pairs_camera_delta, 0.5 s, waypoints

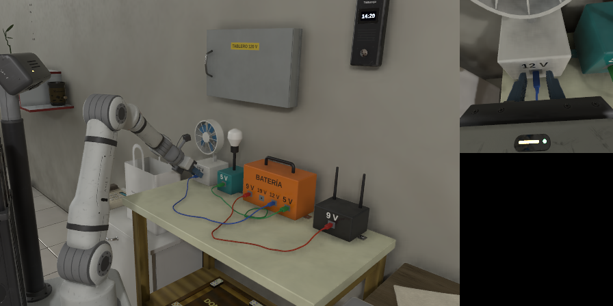R -135 83 1555, 53 50 69, 70 20 -69, 34. Camera 551, 2 -96 -27

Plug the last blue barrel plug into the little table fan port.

position x=-44 y=-78 z=-77 rotation rx=+2.3 ry=+10.8 rz=-0.1
